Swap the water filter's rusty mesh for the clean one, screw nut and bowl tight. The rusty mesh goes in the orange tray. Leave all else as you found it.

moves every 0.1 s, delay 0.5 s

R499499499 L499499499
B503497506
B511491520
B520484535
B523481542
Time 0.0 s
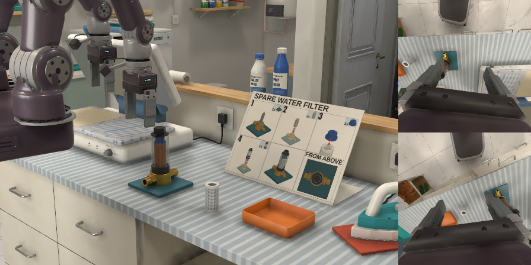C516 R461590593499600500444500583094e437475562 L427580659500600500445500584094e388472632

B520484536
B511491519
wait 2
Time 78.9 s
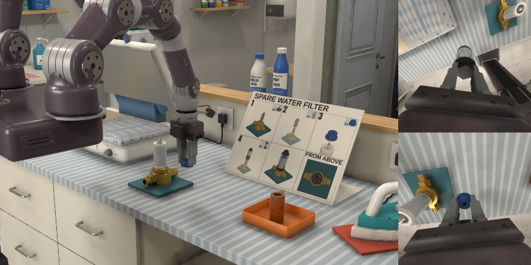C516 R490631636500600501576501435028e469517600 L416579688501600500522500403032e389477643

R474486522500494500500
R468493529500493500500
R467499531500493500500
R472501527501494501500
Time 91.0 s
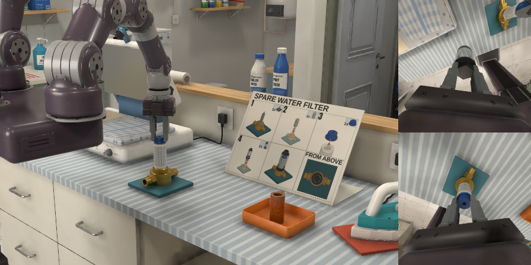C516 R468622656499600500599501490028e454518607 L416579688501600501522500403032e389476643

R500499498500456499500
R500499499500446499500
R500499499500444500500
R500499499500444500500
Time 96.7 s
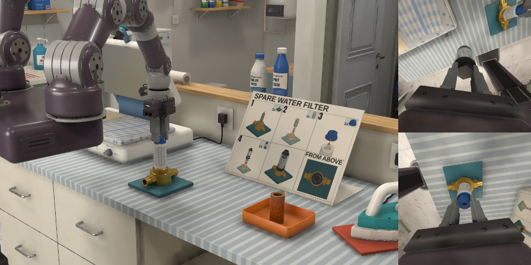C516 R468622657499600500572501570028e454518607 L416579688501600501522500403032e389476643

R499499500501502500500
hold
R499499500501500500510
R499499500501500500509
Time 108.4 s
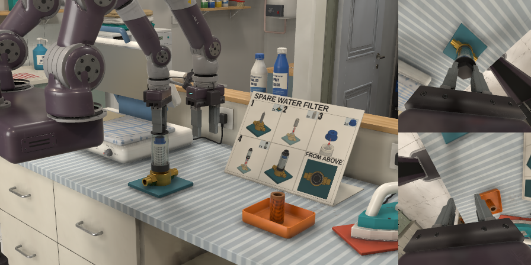C516 R503602606499600501580500559046e470492573 L470613657501600501462501408032e429502638

L498500499500552500500
L498500499500552500500
L498500499500552500500
L499500499500552500500
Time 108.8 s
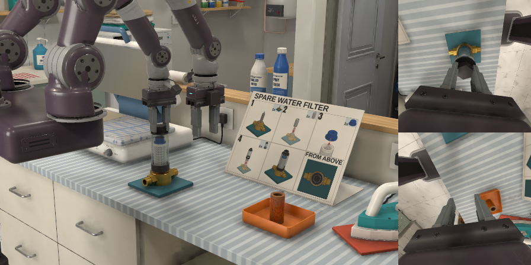C516 R503602606499600501580500559046e470492573 L470613657501600501408501461032e429502638

L499500499500552500500
L498500499500552500500
L499500499500552500500
L499499499500552500500
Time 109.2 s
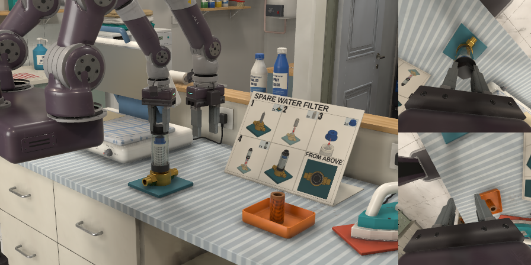C516 R503602606499600501580500559046e470492573 L470613657501600500411500546032e429502638

L499499499500552500500
L499499499500552500500
L498499499500552500500
L498499499500552500500
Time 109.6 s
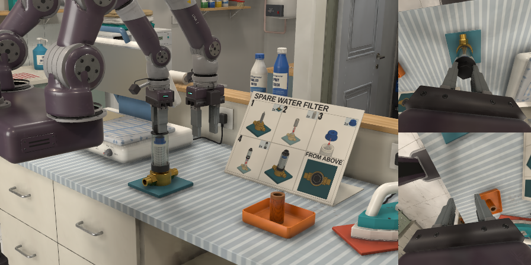C516 R503602606499600501580500559046e470492573 L470613657501600500461500592032e429502638

L498499499500552500500
L498499499500552500500
L498499499500552500500
L498499499500552500500
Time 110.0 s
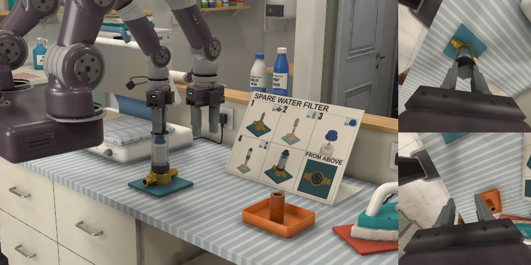C516 R503602606499600501580500559046e470492573 L470613657501600500537499593032e429502638

L498499499500552500500
L498499499500552500500
L498499499500553500500
L498499499500553500500
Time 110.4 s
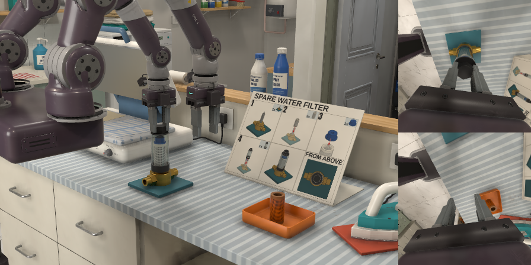C516 R504602606499600501580500559046e470492573 L470613657500600500592499540032e429502638

L498499499500548500500
L498499499500530500500
L498499499500511500500
hold
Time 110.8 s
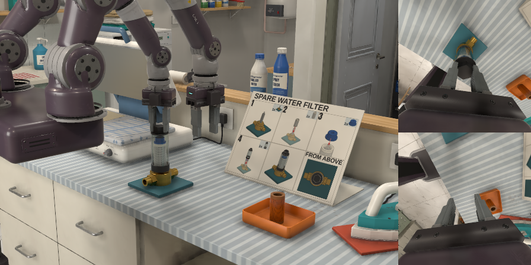C516 R504602606499600501580500559046e470492573 L470613657500600500593500463032e429503638

hold
L498499499500500500513
hold
hold
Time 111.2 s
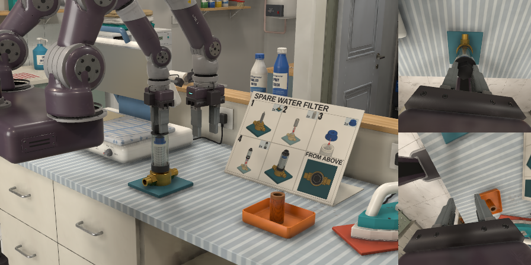C516 R504602606499600501580500559046e470492573 L470613657500600500559500419032e429503638

hold
L499499500500495500500
L499499500500476500500
L499499499500456500500
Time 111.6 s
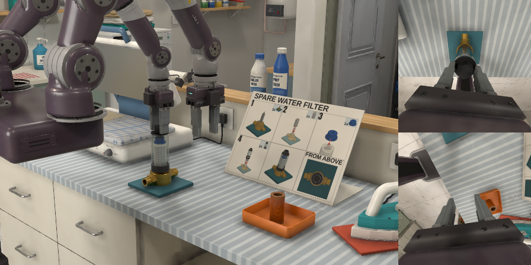C516 R503602606499600501580500559046e470492573 L470613657500600500558500419045e429503638

L499499499500446500500
L499499499500444500500
L499499500501444500500
L499499500501445500500
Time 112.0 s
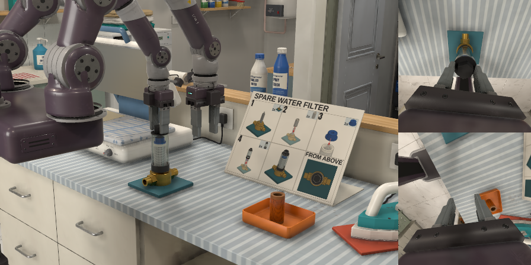C516 R503602606499600501580500559046e470492573 L470613657500600500564500423045e429503638

L499499500500445500500
L499499500500444500500
L499500499500444500500
L499500499500444500500
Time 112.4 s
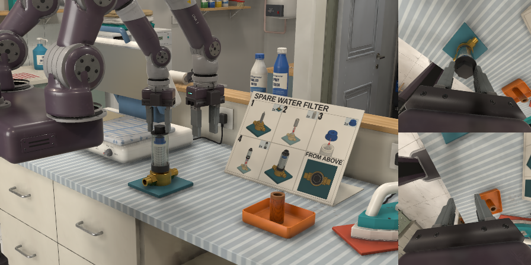C516 R503602606499600501580500559046e470492573 L470613657500600500600500492045e429503638

L499499500500444500500
L499499500500445500500
L499499499500445500500
L499499499500444500500
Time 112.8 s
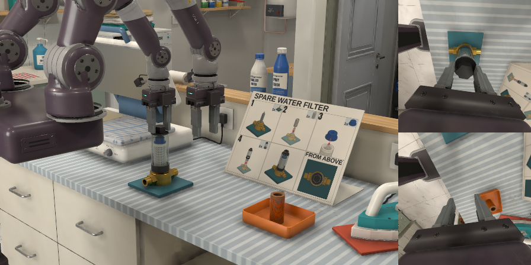C516 R503602606499600501580500559046e470492573 L470613657500600501573500569045e429503638

L499499500500444500500
L499499500500444499500
L499499499500445499500
L499499499500445500500
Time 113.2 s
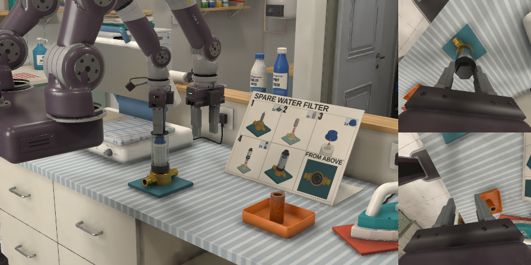C516 R503602606499600501580500559046e470492573 L470613657500600500498500600045e429503638

L499499499500444500500
L499499500500444500500
L499499500500444500500
L499499500500444500500
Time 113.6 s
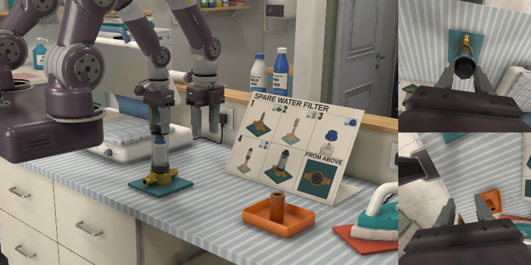C516 R503602606499600501580500559046e470492573 L470613657501600500418501557045e429503638

L499499499500445500500
L499499499500447500500
L499499500500456500500
L499500500501468500500
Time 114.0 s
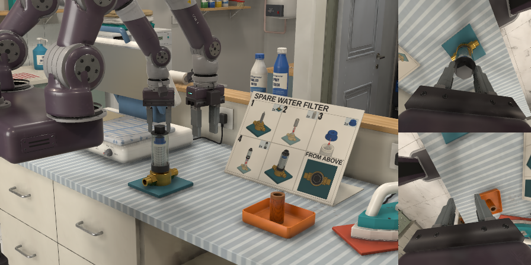C516 R503602606499600501580500559046e470492573 L470613657500600500401500487045e429503638

L499500499501483500500
L499499499
L498499500500500499500
L498499500500500499460
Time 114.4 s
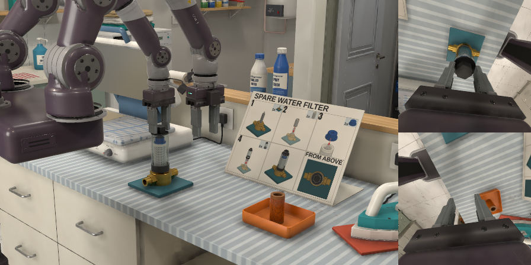C516 R503602606499600501580500559046e470492573 L470613657500600500446500416045e429503638

L499499500500500500460
L499499499500500500468
hold
L499499499500504500500
